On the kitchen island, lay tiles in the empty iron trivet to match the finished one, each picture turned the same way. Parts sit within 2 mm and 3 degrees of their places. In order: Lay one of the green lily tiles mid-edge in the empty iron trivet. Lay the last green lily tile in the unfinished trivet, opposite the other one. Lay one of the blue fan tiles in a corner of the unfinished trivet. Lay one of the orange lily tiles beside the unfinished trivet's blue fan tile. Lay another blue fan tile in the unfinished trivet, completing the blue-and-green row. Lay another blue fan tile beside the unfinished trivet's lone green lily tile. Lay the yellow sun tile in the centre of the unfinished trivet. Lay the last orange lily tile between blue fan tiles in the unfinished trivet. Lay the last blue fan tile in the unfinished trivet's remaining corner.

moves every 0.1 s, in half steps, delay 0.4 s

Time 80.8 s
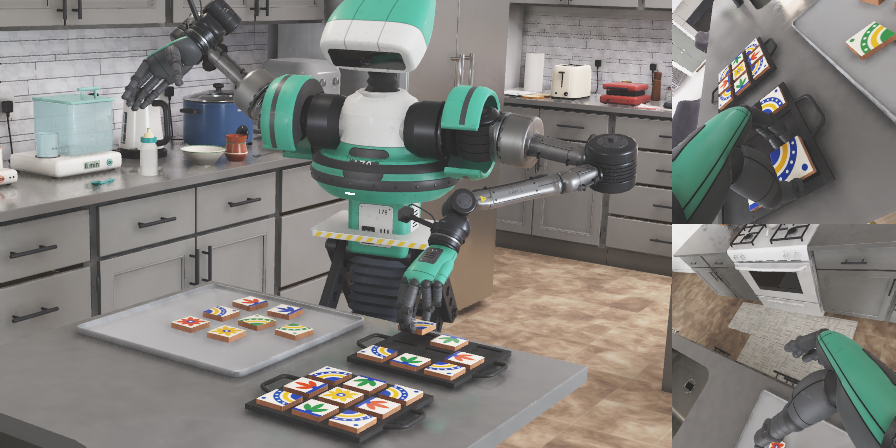C512 R414553781491560420411531533096t515488623i521606624m504606625r487607622l472604602e422533891 L541646724500600499557501582046t515483624i524423626m506423625r490458556l478458551e634581773

L500508500
L500506500
hold
hold
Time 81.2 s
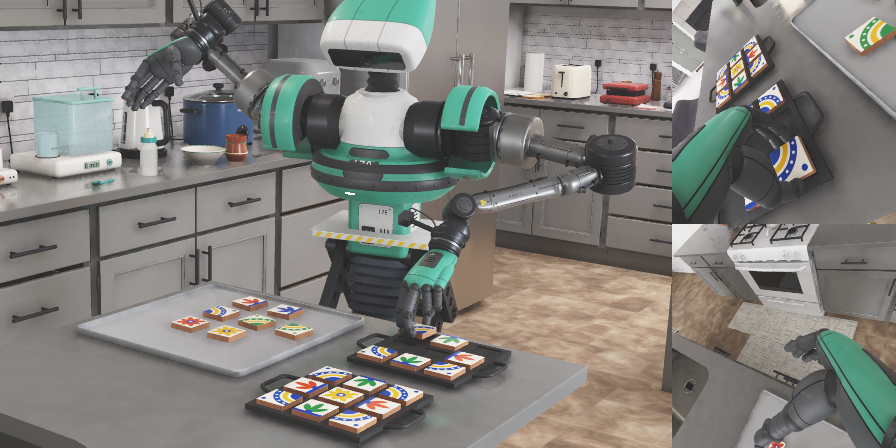C512 R414553781491560420411531533096t515488623i521606624m504606625r487607622l472604602e422533891 L541649724500600499557501582046t515483624i524423626m506423625r490458556l478458551e634581773

Lt501489499r500499499
Lt500495500i500503500m500503500r500499500
L500500500t500501500i500499500m500499500r500501500
Lr500501500
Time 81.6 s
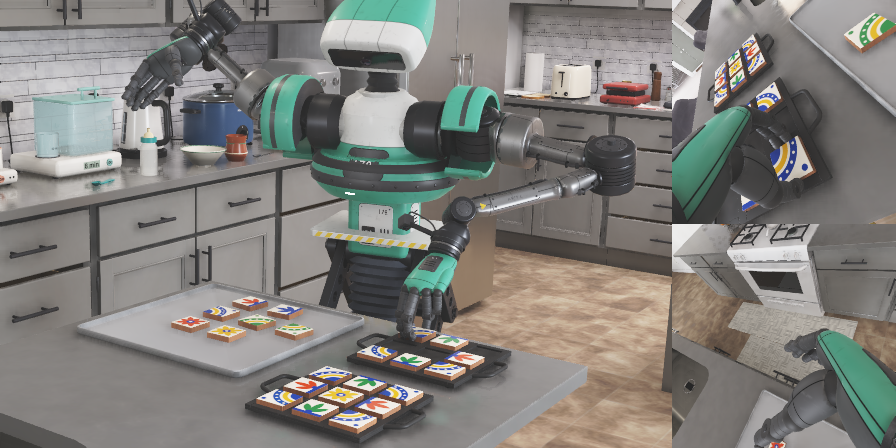C512 R414553781491560420411531533096t515488623i521606624m504606625r487607622l472604602e422533891 L541650724500600499557501582046t515483624i524423626m506423625r490458556l478458551e634582773

L500498500t500501500i500498500m500498500
L500488500t500502500i500498500m500498500
L498478501t500503500i500496500m500497500
L489470501t500504500i500495500m500496500r500501504l500500502
L478466500r500501503l500501503
